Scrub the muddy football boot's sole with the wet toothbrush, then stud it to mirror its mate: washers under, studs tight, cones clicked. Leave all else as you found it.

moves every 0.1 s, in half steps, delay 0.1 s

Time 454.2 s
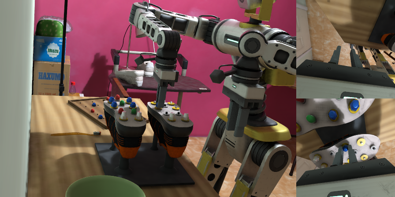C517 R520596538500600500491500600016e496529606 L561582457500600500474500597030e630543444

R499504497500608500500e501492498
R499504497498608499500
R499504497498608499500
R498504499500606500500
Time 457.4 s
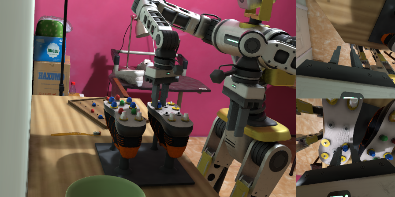C517 R518596539500600500426500433027e498519605 L561582457500600500474500597030e630543444

R500502500500458500500
R498502499500414500500
R498502499502392501500
R499502497502386501500
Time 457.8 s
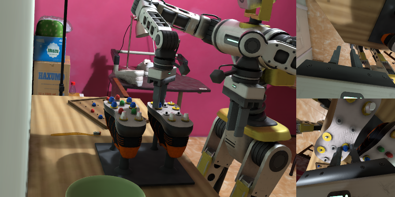C517 R518596539500600500461500408027e497521605 L561582457500600500474500597030e630543444

R501500498500384500500
R501500498500384500500
R501500498500386500500
R502500496500386500500e499502502
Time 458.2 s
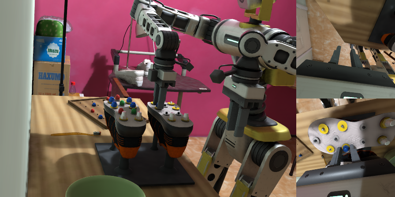C517 R518596538499600500546501411027e497524605 L561582457500600500474500597030e630543444

R501500498500386500500
R503500499500384500500
R502500501500384500500
R502500501500386500500
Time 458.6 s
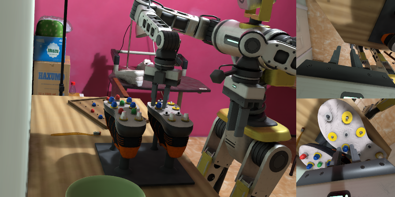C517 R519596538499600500598501478027e496525605 L561582457500600500474500597030e630543444

R500500500500386500500
R500500500500386500500e498502504
R502500501500386500500
R502500501500384500500
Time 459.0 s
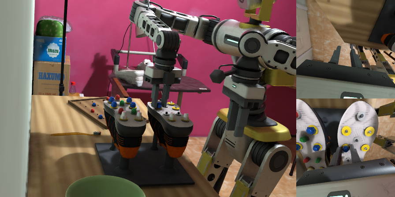C517 R519596538499600500580501560027e496527605 L561582457500600500474500597030e630543444

R500500500500384500500
R499500502500386500500
R499500502500386500500
R500500500500384500500
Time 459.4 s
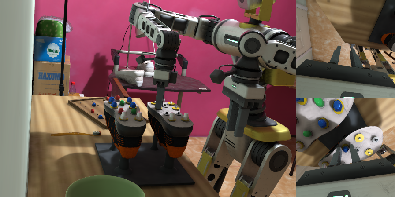C517 R519596538500600499505501600027e496529606 L561582457500600500474500597030e630543444

R500500500500386500500e500500500
R500500500500386500500
R500500500500384500500
R500500500500388500500
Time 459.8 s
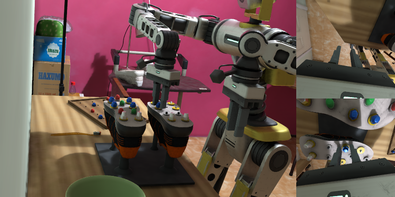C517 R519596538501600499427501568027e495530606 L561582457500600500474500597030e630543444

R499500502500424500500
R500500500500470500500
hold
hold
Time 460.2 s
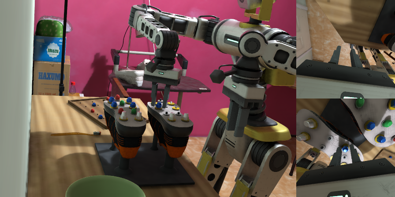C517 R519596539501600500404501529027e495531606 L561582457500600500474500597030e630543444

R500500500500502500473
hold
hold
hold
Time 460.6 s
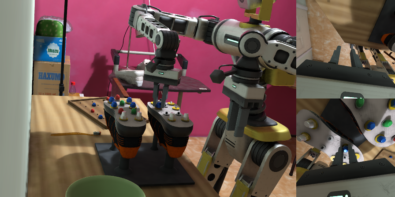C517 R519596538501600500405501530016e495531606 L561582457500600500474500597030e630543444

R500500500500502500500
R500500500501538503500
R500500500501584503500e502488496
R500500500502608501500
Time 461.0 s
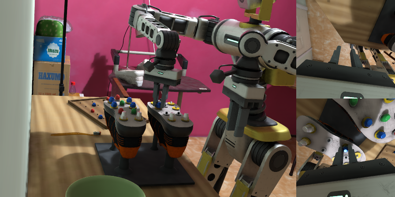C517 R519596538500600500413500549016e495531606 L561582457500600500474500597030e630543444

R500500500500614500500
R500500500500616500500
R500500500500616500500
R500500500500616500500e502492494
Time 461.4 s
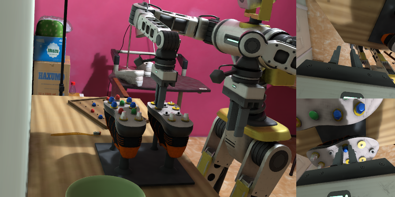C517 R519596538500600500481500598016e495530606 L561582457500600500474500597030e630543444

R501500498500614500500
R501500498500614500500
R501500498500616500500
R501500498500616500500e503486499
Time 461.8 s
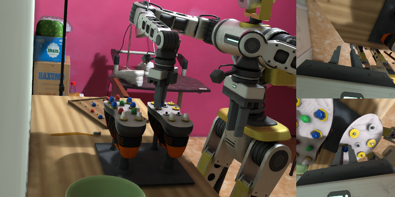C517 R519596538500600500563500578016e496528605 L561582457500600500474500597030e630543444

R501500498500614500500
R501500498500614500500
R501500498500614500500
R499500497500614500500
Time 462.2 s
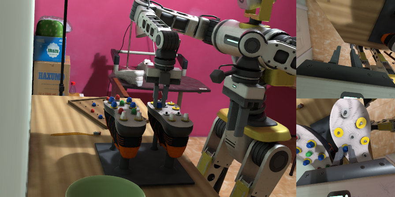C517 R519596538500600500600500502016e496526605 L561582457500600500474500597030e630543444

R499500497500616500500
R499500497500616500500
R499500497500614500500e503484499
R499500497500614500500
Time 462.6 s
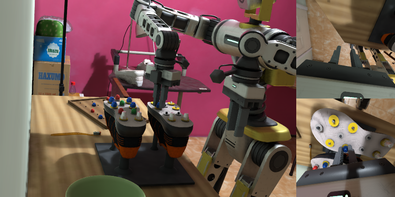C517 R519596538500600500566500425016e496525605 L561582457500600500474500597030e630543444

R499500497500616500500
R498500499500616500500
R498500499500614500500
R498500499500614500500
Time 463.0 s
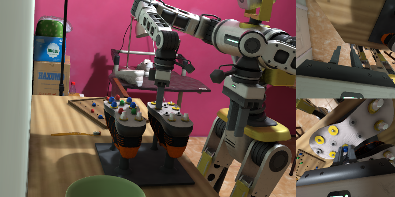C517 R519596538500600500484500401016e497522605 L561582457500600500474500597030e630543444

R498500499500612500500
R498500499500576500500
R498500499500530500500
hold
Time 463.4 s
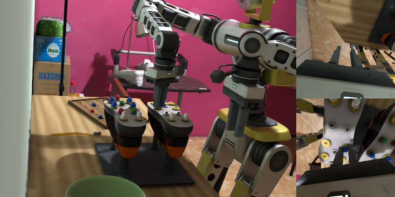C517 R519596538500600499427500432016e497520604 L561582457500600500474500597030e630543444

hold
R498500499500500500511
hold
hold
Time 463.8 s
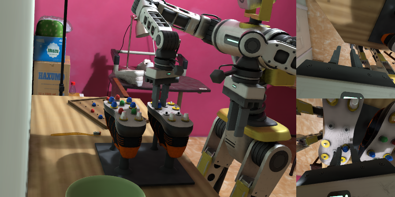C517 R519596538500600499426500432027e497520604 L561582457500600500474500597030e630543444

hold
R500500500502482501500
R500500500502436501500e500498500
R500500500500400500500
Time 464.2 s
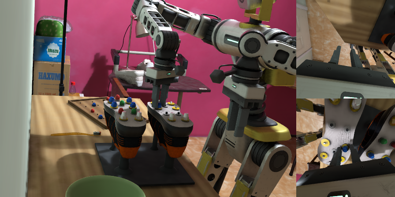C517 R519596538500600500435500424027e497520604 L561582457500600500474500597030e630543444

R500500500500388500500
R500500500500386500500
R500500500500384500500
R500500500500384500500
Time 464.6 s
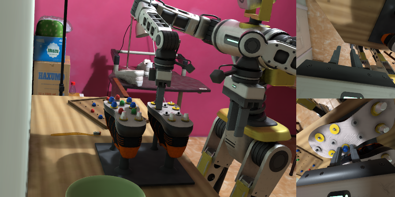C517 R519596538500600500514500401027e497522604 L561582457500600500474500597030e630543444

R501500498500386500500
R501500498500386500500e498502504
R500500500500384500500
R500500500500384500500
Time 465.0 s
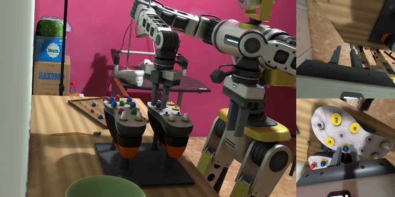C517 R519596538500600500585500447027e496524605 L561582457500600500474500597030e630543444

R500500500500386500500
R500500500500386500500
R500500500500386500500
R500500500500386500500
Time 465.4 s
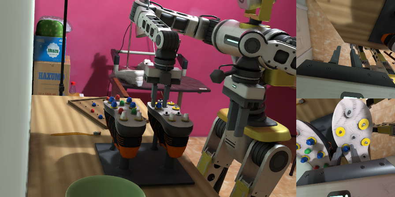C517 R519596538500600500595500531027e496527605 L561582457500600500474500597030e630543444

R500500500500384500500e499500502
R500500500500384500500
R500500500500386500500
R502500501501386498500
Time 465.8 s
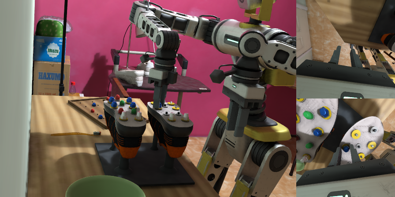C517 R519596538500600500537500593027e496528605 L561582457500600500474500597030e630543444

R500500500500386500500
R500500500500386500500
R500500500500384500500
R500500500500384500500e500500500
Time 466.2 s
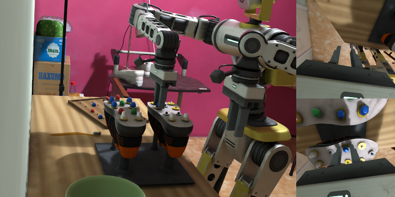C517 R519596538500600500453500588027e495530606 L561582457500600500474500597030e630543444

R499500502500386500500
R500498500500404500500
R500500500500448500500
R500500500500484500500
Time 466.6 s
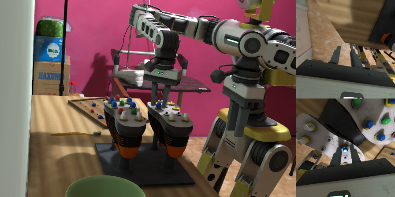C517 R519596538500600500405500532027e495531606 L561582457500600500474500597030e630543444

R500500500
hold
R500500500500502500473
hold
